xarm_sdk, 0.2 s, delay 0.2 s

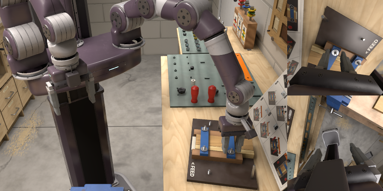R 322 -139 1162, 0 0 -100, 0 -100 0, 94. L 539 295 925, 0 0 -100, -48 -88 0, 36. Base. Camera 1030 -325 1630, -73 43 -54, 53 85 -4
right.set_servo_cartesian([321.6, -138.7, 1161.5, 179.9, 0.1, 0.0])
right.set_gripper_position(850)
left.set_servo_cartesian([538.6, 295.5, 925.1, -179.9, 0.1, -28.5])
left.set_gripper_position(323)
base.move(0.0, 0.0, 0.0)

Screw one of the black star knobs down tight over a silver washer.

right.set_servo_cartesian([321.3, -138.9, 1161.6, 179.9, 0.0, 0.0])
left.set_servo_cartesian([498.3, 332.2, 954.8, -179.5, -0.2, -26.7])
left.set_gripper_position(513)
